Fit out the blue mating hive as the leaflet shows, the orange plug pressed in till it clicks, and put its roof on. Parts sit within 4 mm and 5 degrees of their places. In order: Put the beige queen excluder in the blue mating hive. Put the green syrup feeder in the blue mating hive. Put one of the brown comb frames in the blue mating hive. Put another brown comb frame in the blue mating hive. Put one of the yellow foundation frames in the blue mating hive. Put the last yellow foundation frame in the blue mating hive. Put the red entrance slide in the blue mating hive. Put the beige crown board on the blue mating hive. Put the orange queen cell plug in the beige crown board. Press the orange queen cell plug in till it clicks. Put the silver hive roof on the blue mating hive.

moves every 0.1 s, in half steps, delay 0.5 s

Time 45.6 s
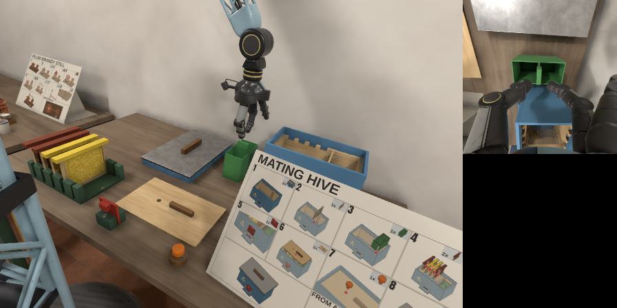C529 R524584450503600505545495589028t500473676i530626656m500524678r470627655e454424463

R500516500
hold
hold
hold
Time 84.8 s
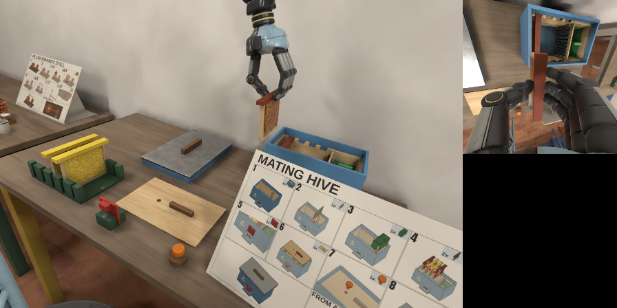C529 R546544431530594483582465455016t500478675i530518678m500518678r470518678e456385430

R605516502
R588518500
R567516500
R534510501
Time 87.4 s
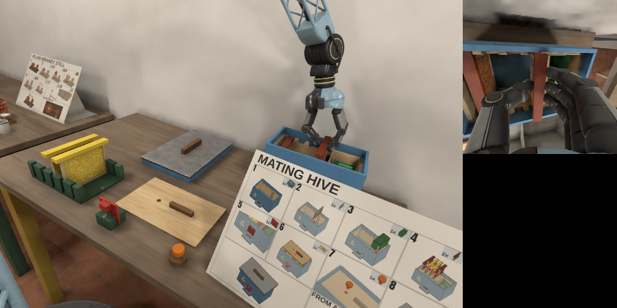C529 R588581432526595485584470454016t500478675i530518678m500518678r470518678e490437416

R496504502
R499506501
R499510501501500501500
R500512500502500504500
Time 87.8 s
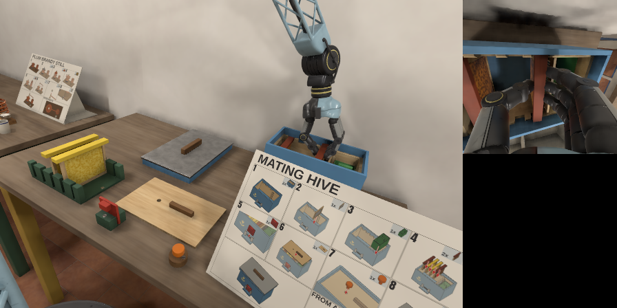C529 R588587432526595485584470454016t500478675i530518678m500518678r470517678e490441416

R499510499
hold
hold
R497500500t500523490i500488496m500488496r500487495
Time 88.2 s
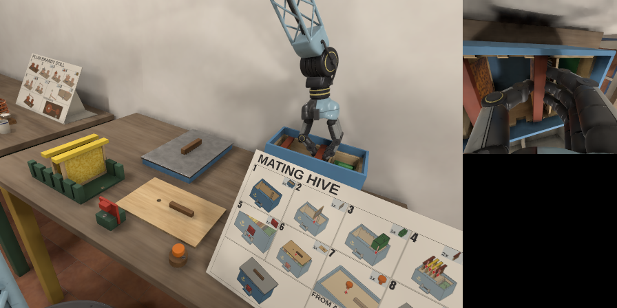C529 R588588432526595486584470454016t500478675i530518678m500518678r470518678e491442415

R496500502t500510497i500495499m500495499r500494498
R496498502t500499500i500499500m500500499r500500501
R496496502i500500499m500500499r500501500
R496498502i500500499m500500499
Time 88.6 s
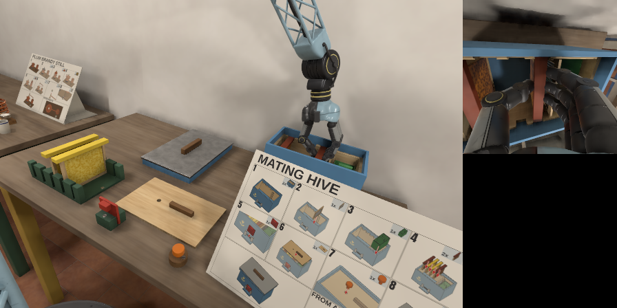C529 R588589432525596486584472454016t500478675i530518678m500518678r470518678e491443414

Rt500499500i500500499m500500499r500500499
Rt500498500i500501500m500501500r500501499
Rt500495500i500505499m500505500r500505499
Ri500506499m500506500r500506499
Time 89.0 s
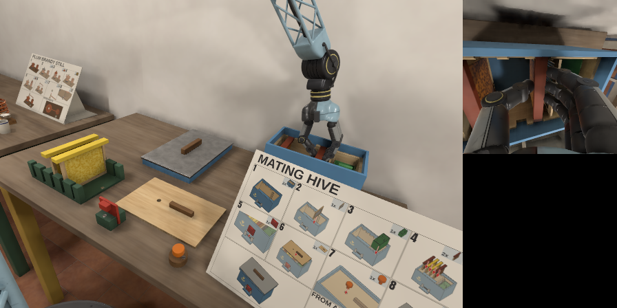C529 R588589432525596486584472454020t500477676i530520679m500520678r470520679e491443414

Rt500497500
Ri500502500m500502500r500502500
hold
hold
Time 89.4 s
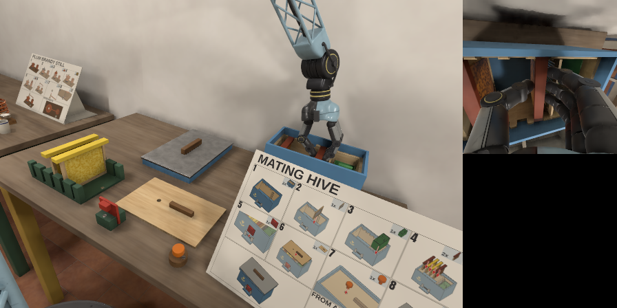C529 R588589433525596486584472454023t500476676i530522678m500522678r470522678e491443415

R500472497i500500501r500500501
R499446499
R499430501
R492436501
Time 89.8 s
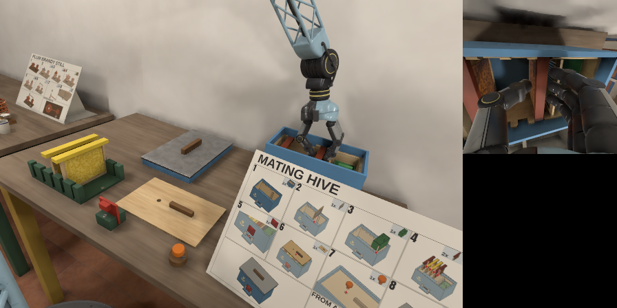C529 R587589433525596486584472454031t500472676i530526677m500526678r470526678e491443415

R479448500
R455462500
R426472499
R405476499499500499500
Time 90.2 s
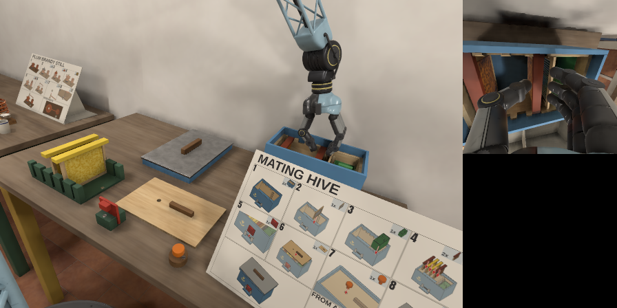C529 R587578432525596486584471454031t500472676i530526678m500526678r470527678e490434416

R392482498
R389486498
R391490497
R391494497
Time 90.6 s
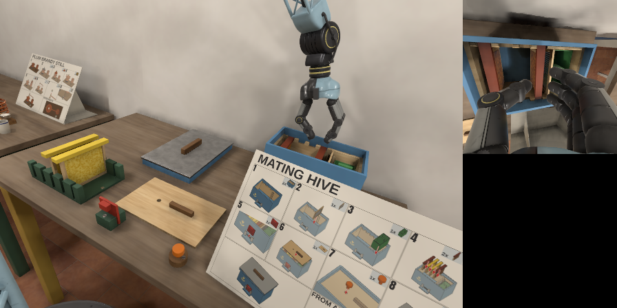C529 R578571432525596487584472454031t500472676i530526678m500526678r470526678e485420419

R389496498497500500500
R391496499
R389496498
R392496495
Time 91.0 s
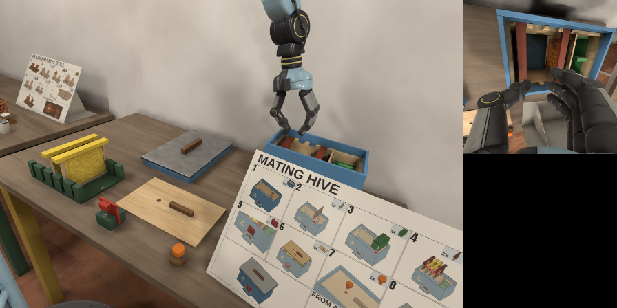C529 R552568431526596487584471454031t500472676i530526678m500526678r470526678e473406427

R392498495499500499500
R392500498
R389502498
R391500497
